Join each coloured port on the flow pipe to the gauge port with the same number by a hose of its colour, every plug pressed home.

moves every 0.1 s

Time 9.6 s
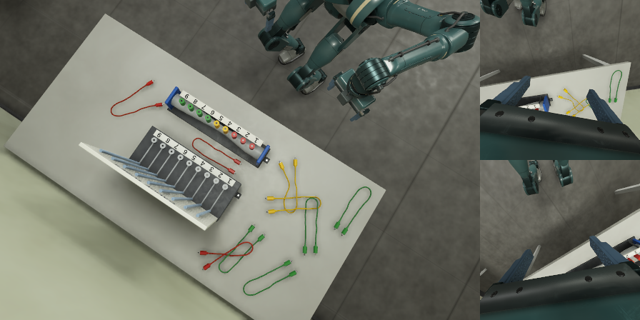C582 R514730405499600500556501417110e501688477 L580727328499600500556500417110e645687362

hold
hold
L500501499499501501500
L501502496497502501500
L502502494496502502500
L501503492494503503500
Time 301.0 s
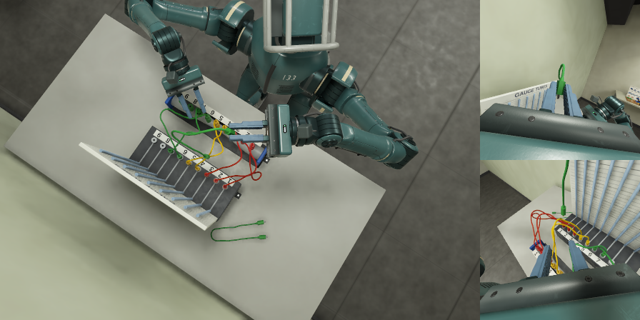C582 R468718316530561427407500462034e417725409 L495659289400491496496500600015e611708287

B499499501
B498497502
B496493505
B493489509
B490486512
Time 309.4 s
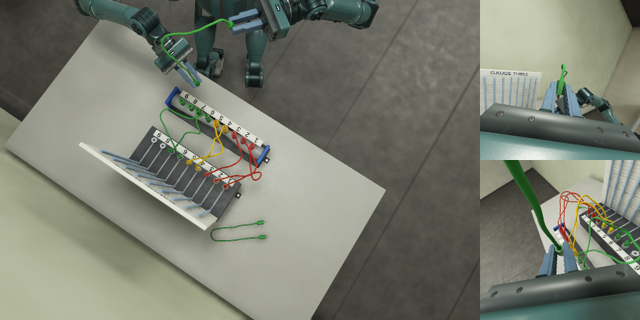C582 R466719340559555440424511436013e377720411 L496668355406487467467500594015e598724400

R476467513500498504500 L517541499500511503500
R479462515499498504500 L513546500499510503500
R483459516499498504500 L509549500499510502500
R488456517499498504500e508478509 L504550501499509501500
R492455517499499503500 L500551501499508501500
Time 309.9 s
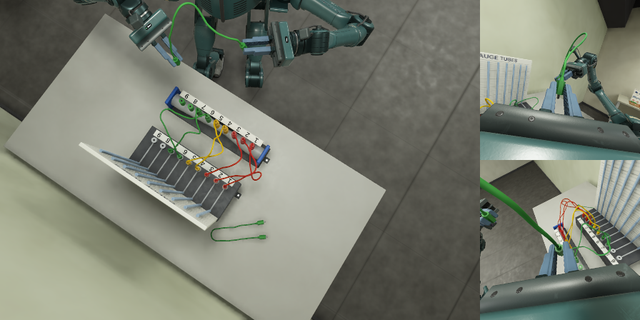C582 R455698349557559442426505433013e378713417 L502693355403483485485499599015e604747400

R497456516500499503500 L496551502500508502500
R502458514500499503500 L492551502500507502500e499530502
R507461512499499502500 L487549502500506501500e498526501
R511465512499499502500 L483545503499506501500
R515472508 L479539503499505500500
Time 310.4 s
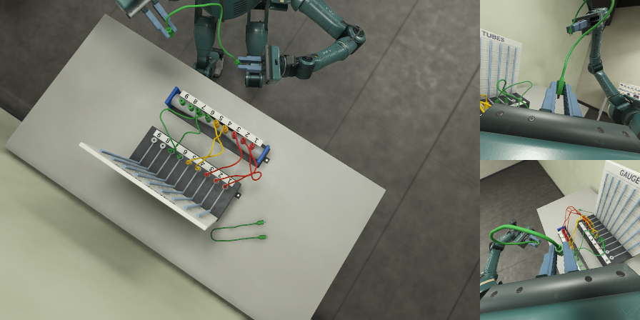C582 R457676357555561443428501431013e389700418 L497720356402480498498500600015e603764400

R518476506500500501500 L478532503500504500500
R517484504 L479523503
R515489502499500500500 L481516502500501500500
R511494501 L486510501500501500500
R508496500 L491505501
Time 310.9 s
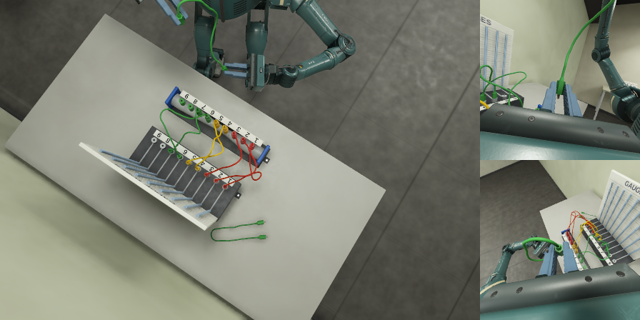C582 R465668359554561443428500431013e399693418 L486731357402479502502500600015e597772396

L496502501
hold
hold
hold
L500500500500500500530
hold
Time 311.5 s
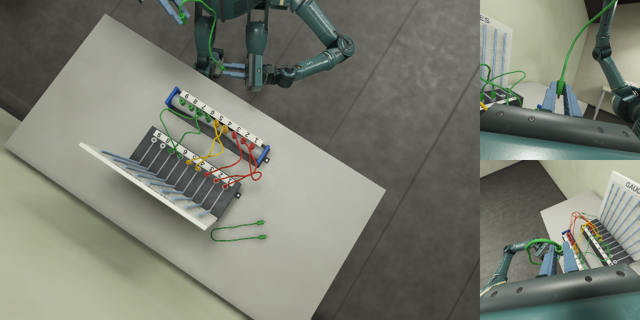C582 R466667359555561443428500431013e400693418 L485732358402479502502500600015e597772396

hold
hold
hold
hold
hold
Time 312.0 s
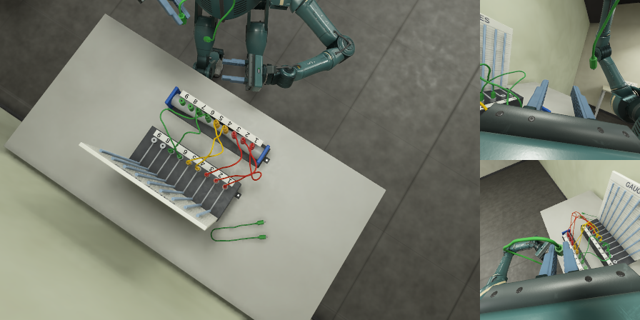C582 R466667359555561443428500431013e400693418 L485732358402479502502500600045e597772396

hold
hold
hold
L501500500
L503500500
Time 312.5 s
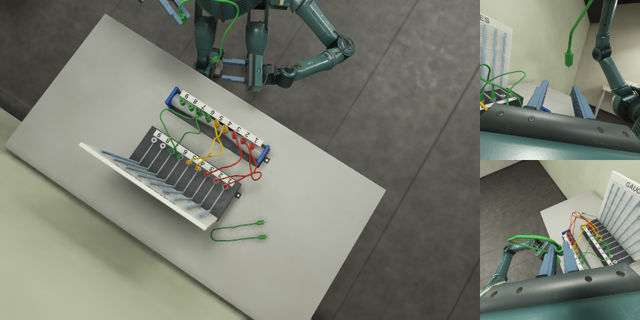C582 R466667359555561443428500431013e400693418 L485732358402479502502500600045e597772396

L507500499
L513500499
L518500500500500499500
L519499501501498496500
L516497501501496493500
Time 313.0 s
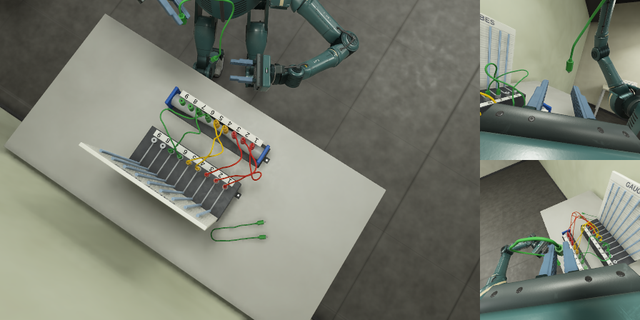C582 R466667359555561443428500431013e400693418 L493732357402482501501499600045e602770401

L510496502502495488500
L505495502504493484500
L501493503504491480500
L499493504504490479500
L499493504505490478500
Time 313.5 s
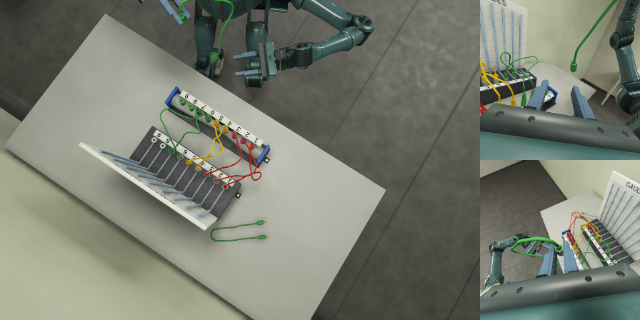C582 R466667359555561443428500431013e400693418 L495729359402513486486496599045e607751405

L500493503505489478500
L501492503505489478500
L501492504505490479500
L501492503504491481500e486466493
L501493503503492483500e486469494
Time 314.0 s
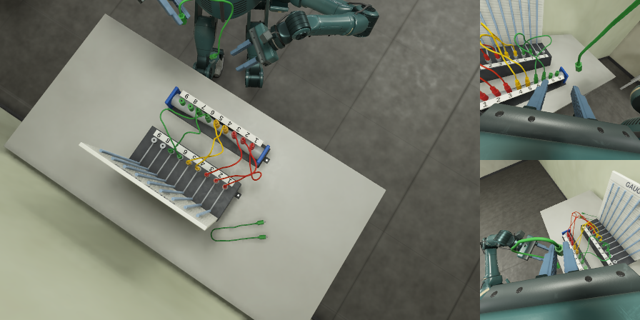C582 R466667359555561443428500431013e400693418 L496725361419551472466497594045e602732401

L501495503502494488500
L501498502501496493500
L500499501501499497500
hold
L500500500500500500500
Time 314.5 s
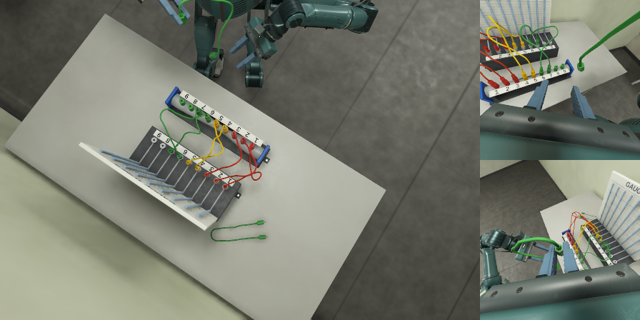C582 R466667359555561443428500431013e400693418 L496723362428562468460500592045e598726400

hold
hold
L499499501501500502500
L498498502503500505503
L496497504506499510500
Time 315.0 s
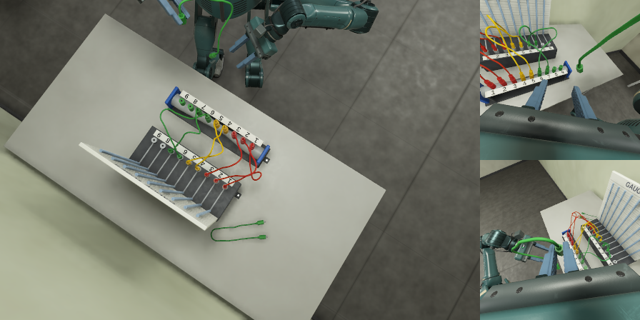C582 R466667359555561443428500431013e400693418 L495723362425559470459495591048e599727400

L494496506509499515500
L493494508511498518500
L492493508512498520500
L490495507511499519500
L488496505509499517500
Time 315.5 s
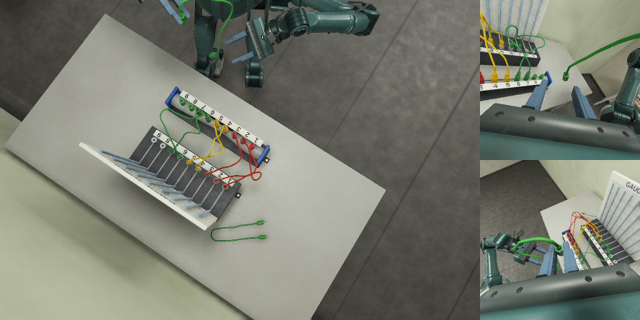C582 R466667359555561443428500431013e400693418 L491720366409536477464464586048e603734402

L485498502507499513500
L483501500504499508500
L486503499502500503500
L490503499501500501486
hold
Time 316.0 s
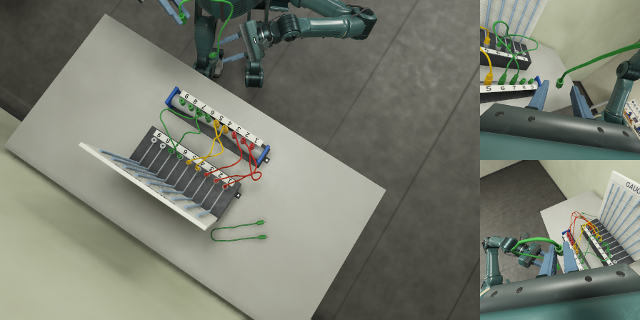C582 R466667359555561443428500431013e400693418 L484721366406528478467455583037e601735400

hold
L500500500
hold
hold
L497501499
L492502498
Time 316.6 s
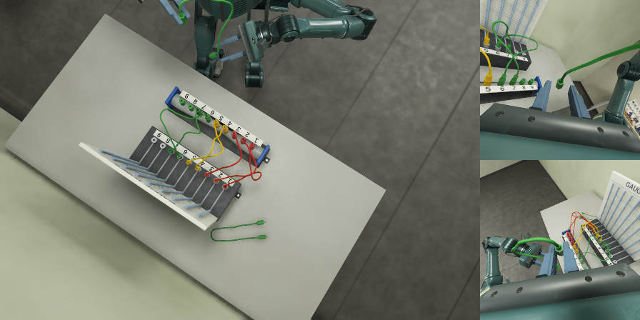C582 R466667359555561443428500431013e400693418 L483721366406528478467455583034e601735399

L487503497
L485504497
L488504497e494494495
L492503498
hold
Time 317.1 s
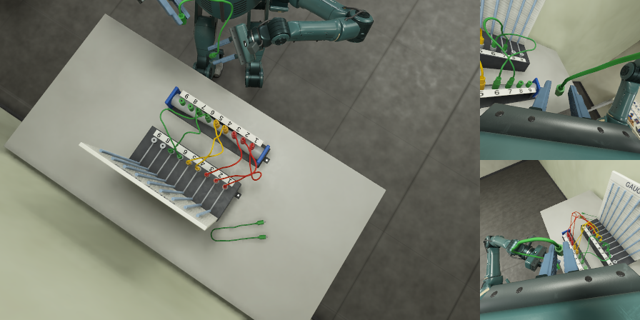C582 R466667359555561443428500431013e400693418 L477723365406528478468455583034e597732396

hold
hold
L500500500501500500466
hold
hold
hold
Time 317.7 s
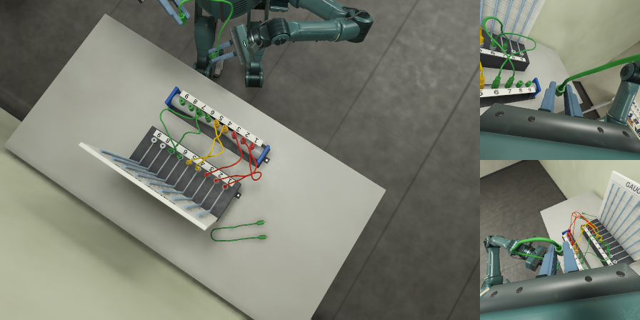C582 R466667359555561443428500431013e400693418 L477723365406528479467454583014e597732395

hold
hold
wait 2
R497504498 L499502499499500499500
R493508495500499500500 L498504498499500498500
R486515491500498500500 L497507497498499497500
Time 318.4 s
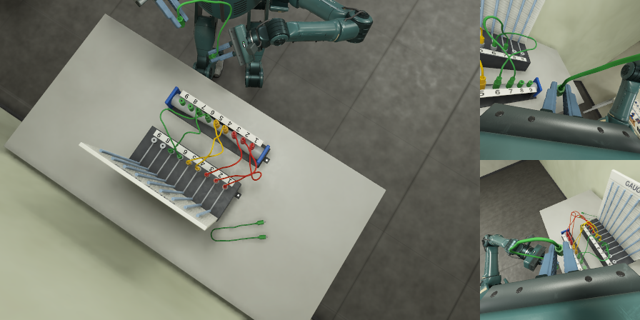C582 R464670357555561443428500430013e398694418 L476724364407529478466456583013e596732395

R480521487500498500500 L496510496498498495500
R473529482500497500500 L493513495497498494500
R467535478501497500500 L492516494496498493500
R464539475501497500500 L492518493496498492500
R464539476500496500500 L492519493496498491500
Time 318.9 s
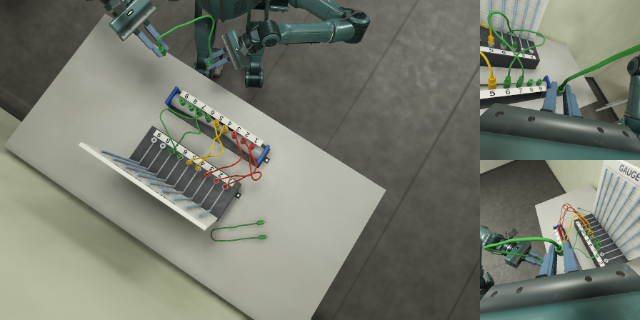C582 R448688346558562447432500426013e384707415 L472732361412539472458466584013e593729393

R463540475500496500500 L492519493496497491500
R463541475500497500500e479527501 L491519493496497491500
R466541476500497500500 L491519493496498492500
R468543476500497500500 L492519493496498492500e487490494
R473546476500497500500 L492519493496497492500
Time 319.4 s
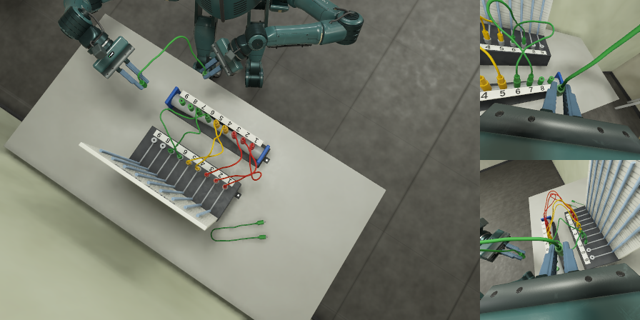C582 R429711333562561451438500422013e373723414 L468743357421550465450480584013e586724389

R478548478500498501500 L492519493497497492500
R484552479500498501500 L492520493497498493500
R488554479500498500500 L492520493497498494500
R490555479 L491521493497498494500
R492554480500499500500 L491522493497498494500
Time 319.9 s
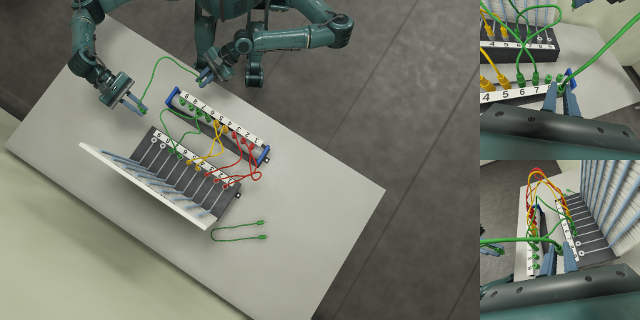C582 R421739321563562453440500420013e369737413 L463754353430558459445492583013e577722385

R492554481500498500500 L492521493497499495500e485499493
R492550482 L493519494498499496500
R494542485500499500500 L494516495498499496500
R496534488 L495513496498499496500
R497521492 L497508498
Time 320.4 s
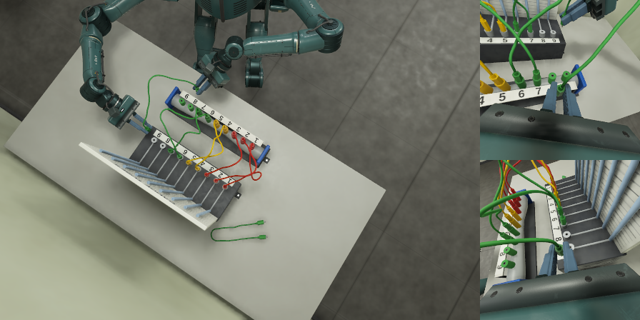C582 R418763313565561455443501418013e370748409 L459763350435561455443500582013e570722381

R498511495 L498505499500499499500
R499505498
R499504499 L500501500
L500501500
R500501499
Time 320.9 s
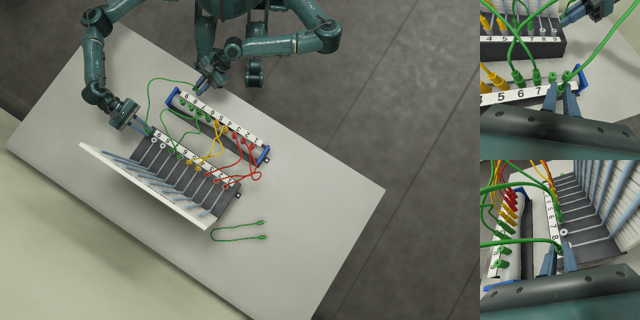C582 R417765312565562455443500418013e371750409 L459764350436562454442500581013e569723381

R500500500500499500500
R500500500
hold
hold
R503500498 L498500498
R506500495e504497497 L496500494
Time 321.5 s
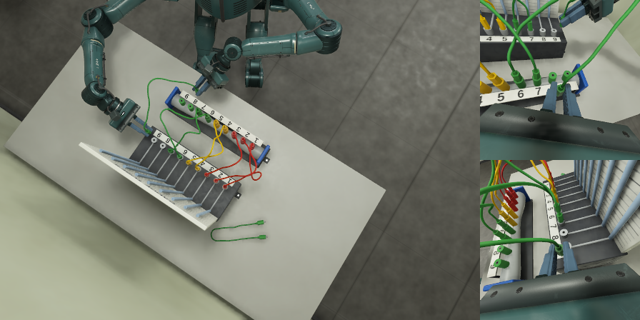C582 R418765312565561455443500418013e371750408 L459764349436561454442500582013e569723380

R510501490e508495493 L493501489
R514501485 L490502485499500500500
R517501483499500501500 L488503482
R518502483 L487503482
R515503486 L490503485e488501496
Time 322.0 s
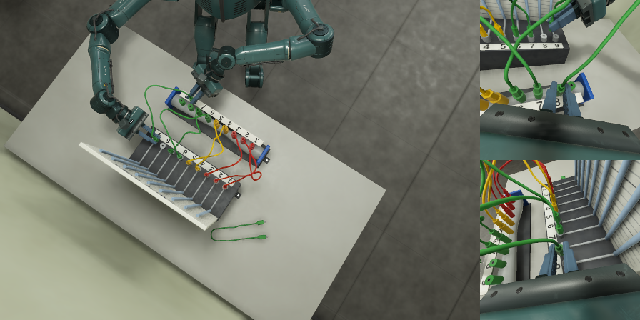C582 R426766304565562455443499418013e379748401 L453765341436561454442500582013e562724378

R510505489500501500500 L493504490
R505506494 L496505495
R502506498 L499507498
R500507500 L500508500
R500509500 L500509500500500499500
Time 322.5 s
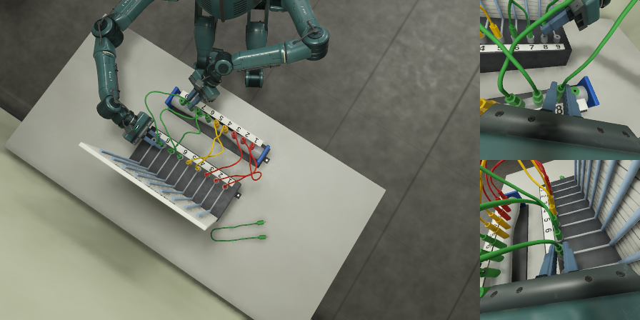C582 R429769301564562455443499418013e382749399 L451768339435561454442500582013e560726376

R500511500501500501500 L500512500
R500516500 L500517500502500498500
R500521499 L500522500
R500523500503499502500 L500525500503500497500
R501525500 L499527500
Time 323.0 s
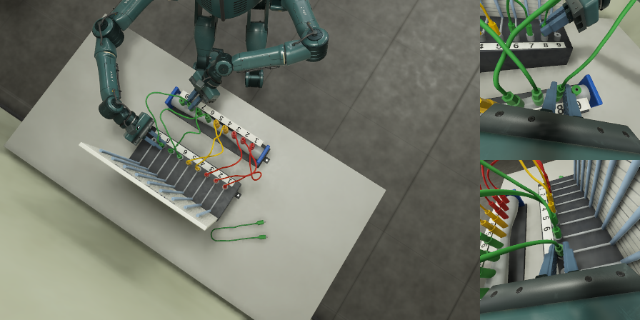C582 R429771301564560453443498418013e381751399 L451770339435560453442501582013e560728376

R501523500 L499525500504500496500
hold
hold
R501525499504499503500 L499527499
R501527499 L499529499
R501527499505499503500
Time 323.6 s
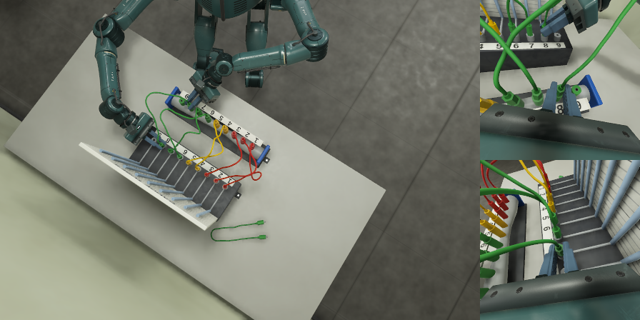C582 R429771301564561453442498418013e381751399 L451770339435559453442501582013e560728375

R501526499 L499528499
R501520499504499503500 L499521500
R501513500503499502500 L499514500503500497500e496497500
R500505500503499501500 L499505500
R500499500502499500500 L499499500501501499500
R500497500 L500497500
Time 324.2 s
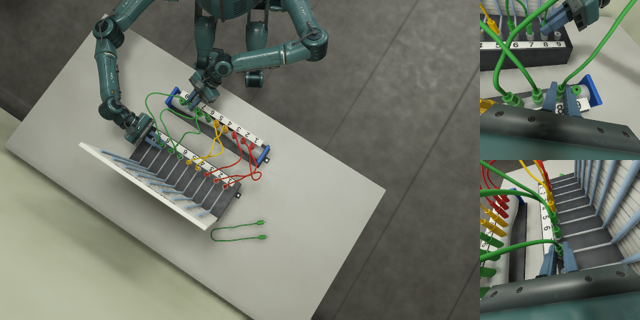C582 R429771301564562455443499418013e382751399 L451771338436561454442501582013e560727376

L500497500500500500500
hold
hold
hold
hold
R500498500499500499514 L500498501499500501514
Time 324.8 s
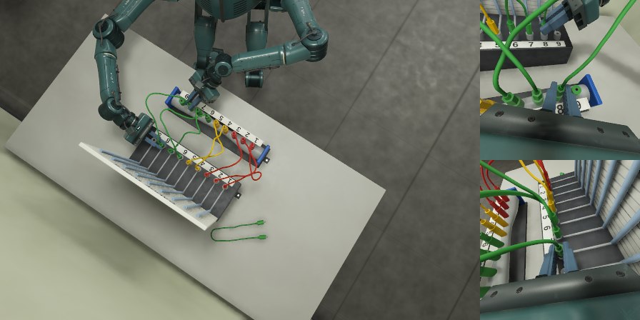C582 R429771301564562456443500418013e382750398 L451770338436562454443501582015e560726376

R500500500 L500499501
L501504501
hold
R499500501 L501501501
R497497503 L502497502
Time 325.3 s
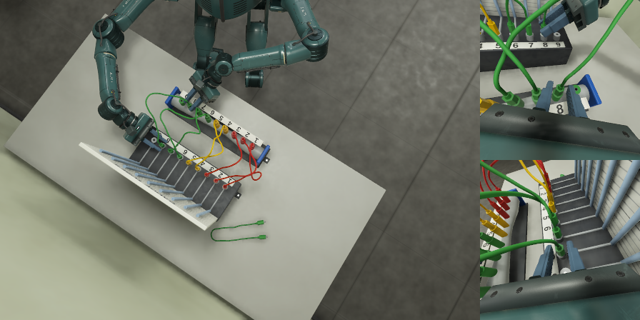C582 R428771301565561455443499418027e382750399 L451770339435561454443501582027e560727376

R494492504 L504493503
R492487505500500500507 L507490504
R490479507 L510483506
R487470509 L511475508500500499507
R485460511 L513466510e514481513
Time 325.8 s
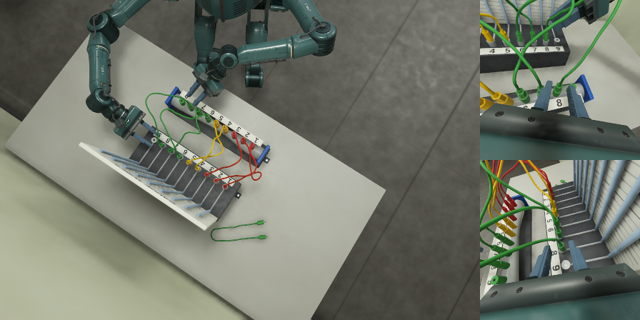C582 R423759305565561455443499418034e379746401 L456760342436561454442501582034e565723379

R485455512 L515460511e515481515
R490452517500501500500 L518455511e518483516
R496454523 L521454512501501500500e520486516
R505460532500501500500 L527456514501502500500e525490518
R514468540501502500500 L534461515500502500500
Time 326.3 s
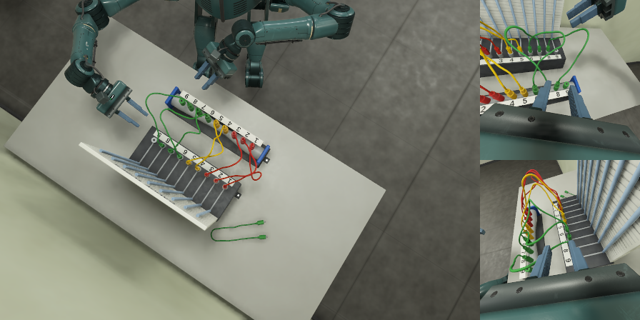C582 R421735318564561453442499419034e374736408 L468736349435561455444501583034e575714388

R523476546501502500500 L540468516500503500500
R529480552500502500500 L546472517501504500500
R532482555500503500500e482491529 L549476518501504500500
R532483556500503499500 L547479517500504500500
R531484554501502499500 L539483514500504500500
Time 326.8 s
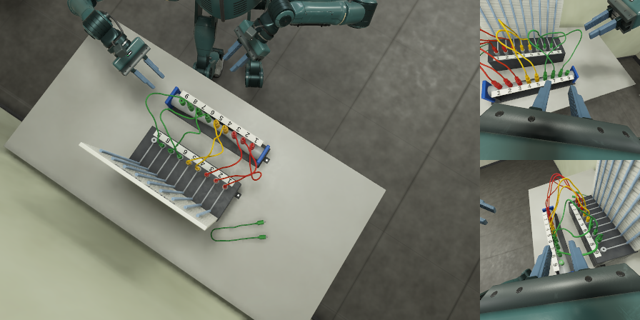C582 R437725347561561450437499423034e364732422 L493722358432561460450500587034e594719400

R531485552501502500500 L532486511
R526487544501502500500 L522491507501501499500
R521489536 L513494504501501499500
R514493524 L505498501500501500500
R510495515500500500500 L502500500
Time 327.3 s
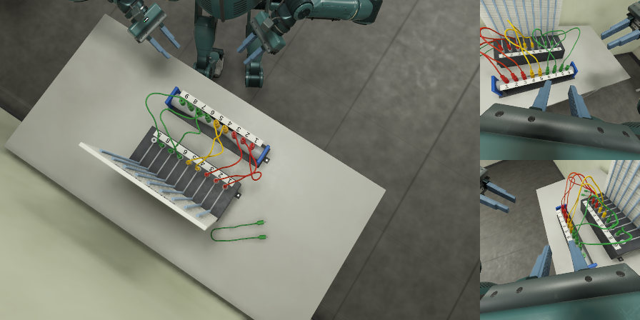C582 R448719366559562448434500425034e363727428 L502718361431561462452500588034e601722405

R505498507
R501500502
hold
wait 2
R500500500 B502502498
B504505496
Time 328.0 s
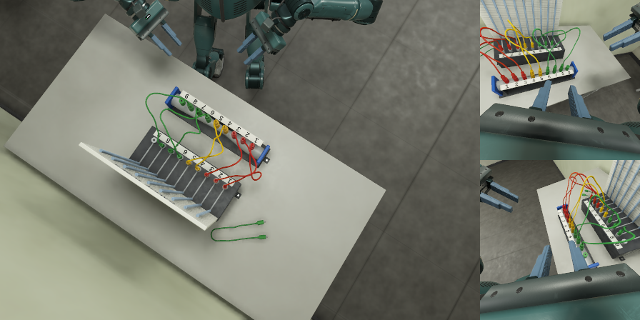C582 R449719367559561448434500425034e363726428 L502718361431561462452500588034e601722405

B507509493
B510513490
B513517487
B516520484
B519523481
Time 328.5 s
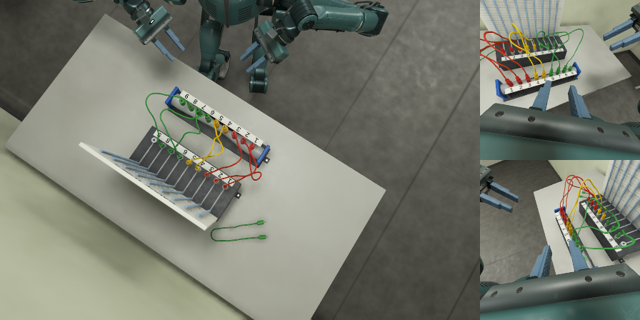C582 R452719362557562445431500428034e369726426 L504718354429561465456500590034e605722393

B521526479
B523528477
B525531475
B527533473
B528534472
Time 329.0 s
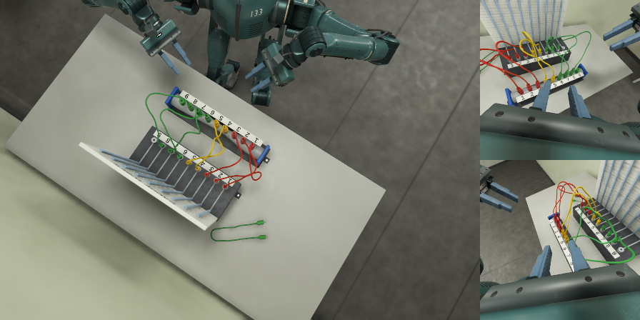C582 R457719350552562441425500434034e379726422 L508718338426561472464500593034e612722368

B529535471
B529536470
B531538469
B531538470
B530537470
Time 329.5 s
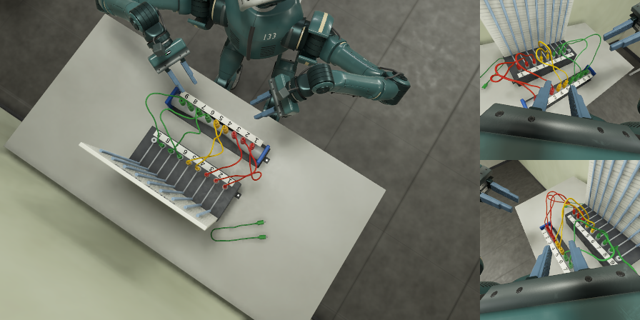C582 R461719335545562435418500443034e393726415 L511719317424561480475500597034e617722335

B530536470
B530536470
B528535472
B526532473
B525530475
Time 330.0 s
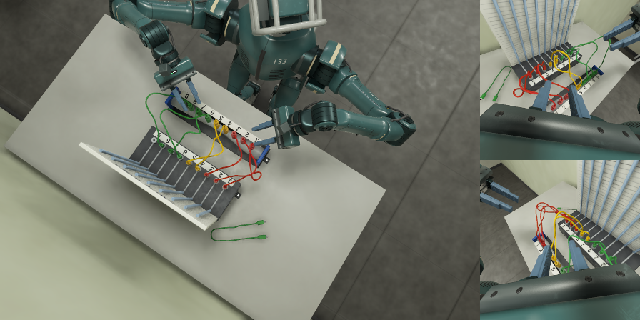C582 R464719321537562430412499453034e405726408 L511718297422561489486500599034e619722303

B523529477
B522527478
B519523481
B516520484
B513517486
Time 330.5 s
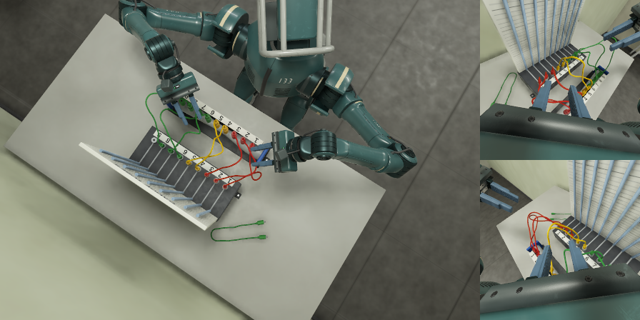C582 R465719310532562428409500460034e413726402 L510719282421562495494500600034e618722280

B511514489
B508510492
B505507495
hold
hold
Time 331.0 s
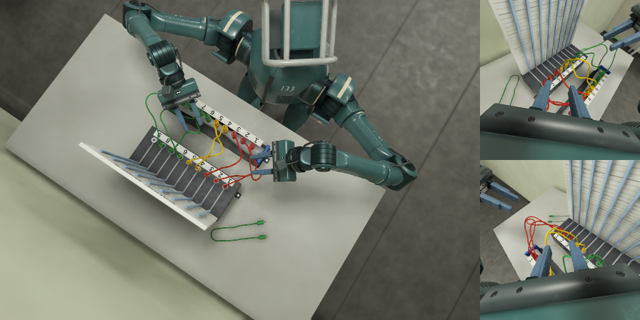C582 R465719306530562427407500462034e415726399 L509719277421561497497500600034e617722272

hold
hold
hold
L503503496
L506506492
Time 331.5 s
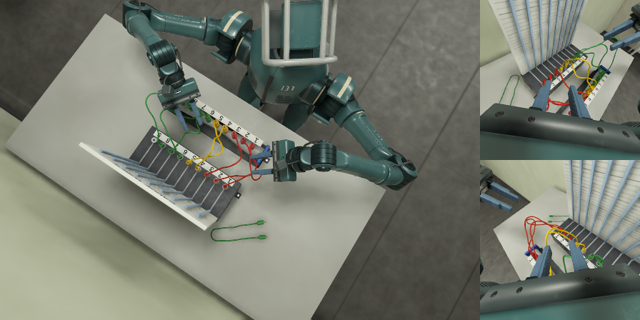C582 R465719306530562427407500462034e415726399 L510719277421561497497500600034e618723272

L510512485500499499500
L515517478500498497500
L521524469501498496500
L525527464501497494500
L526532461501497491500
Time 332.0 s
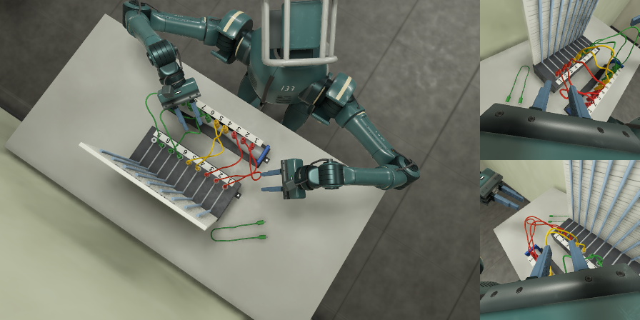C582 R465719306530562427407500462034e415726399 L519729263425566495493500600034e625731273

L524534461501497489500
L521537461501497485500
L517539462502497482500e490498494
L512543464503498478500e480493490
L509545464503497475500
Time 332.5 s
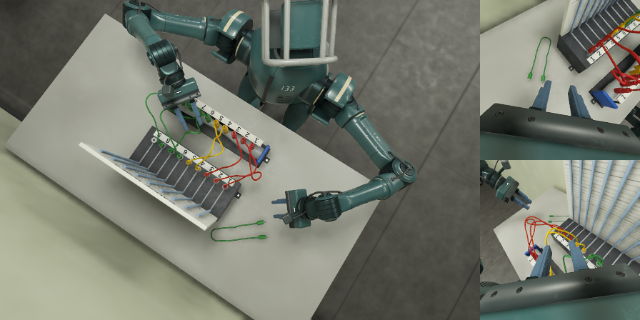C582 R465719306530562427407499462034e415726399 L529750242448585495488499599034e622733271

L505545466503497472500
L503543469504497470500
L498540476505498468500
L491537484504498469500
L483534493503498473500
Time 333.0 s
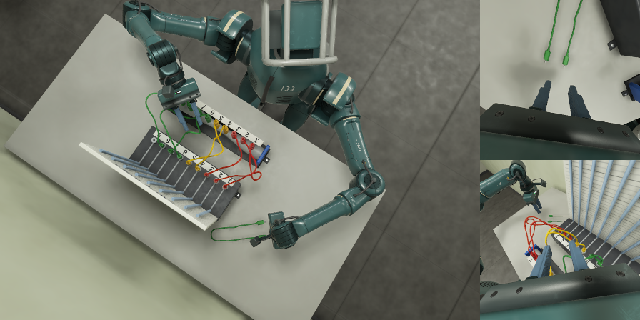C582 R465719306529562427407499462034e415726399 L529773228501600501483499599034e594730262

L476531499503499478500
L474525503502499485500
L476520504501499491500
L482515503500500496500
L487510502500500499500
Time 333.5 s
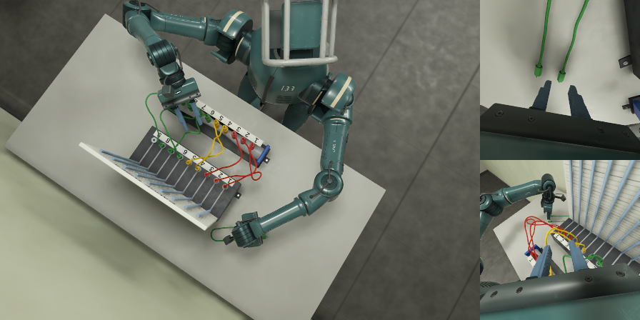C582 R465719306530562427407500462034e415726399 L517786228527596505481500598034e568734263

L494505501500500500500
hold
hold
hold
L502504501
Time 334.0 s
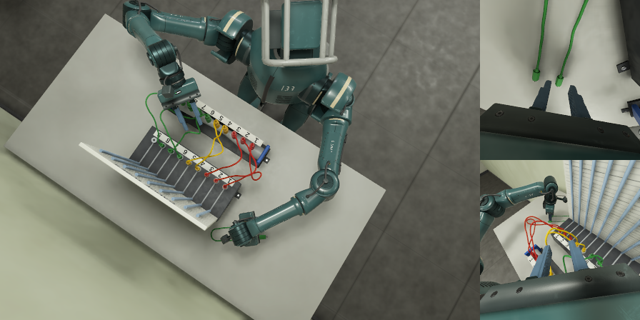C582 R465719306530562427407500462034e415726399 L516787229527596505481500598034e566735263

L504509501
L506515501
L507519501
L507520501
L505516501
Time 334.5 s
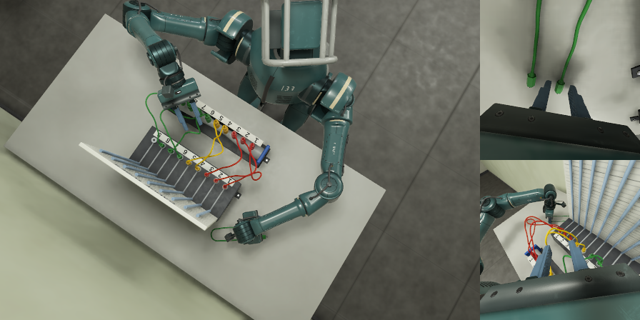C582 R465719306530562427407500462034e415726399 L519796229527596505481500598034e570738261

L503511501e503501499
L502507501
L501504500
hold
L501504500500500500466
hold
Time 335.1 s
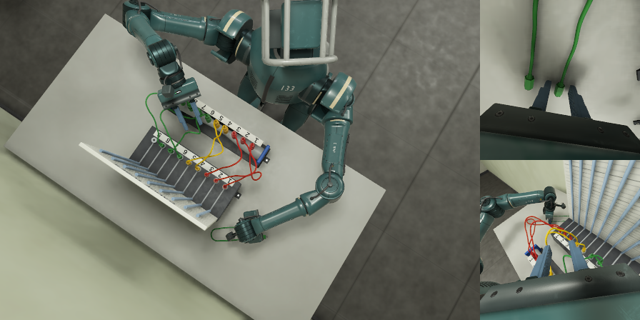C582 R465719306530562427407500462034e415726399 L520798229527596505481500598034e571738261

hold
hold
hold
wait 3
L501501500
L501497500
